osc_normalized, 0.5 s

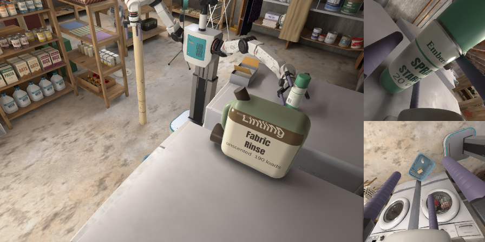R 602 -257 1415, 0 0 -100, -87 -50 0, 100. L 700 945 1467, 89 45 0, 22 -45 87, 116. Camera 1839 1032 2111, -63 -42 -65, -59 81 5

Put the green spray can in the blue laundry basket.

[0.000, -0.001, 0.000, 0.000, 0.000, 0.000, -0.73, 0.004, -0.004, -0.002, -0.004, 0.004, -0.001, -0.15]
